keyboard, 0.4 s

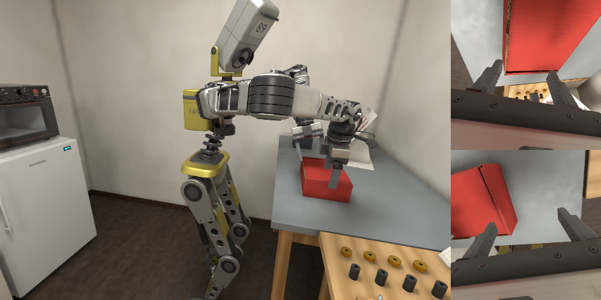R 340 290 624, 5 98 17, -27 17 -95, 100. L 341 284 777, 18 89 -41, 92 -31 -26, 74. Base. Camera 418, 1 32 95, 100 -2 0

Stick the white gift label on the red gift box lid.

B -6 0 1.1
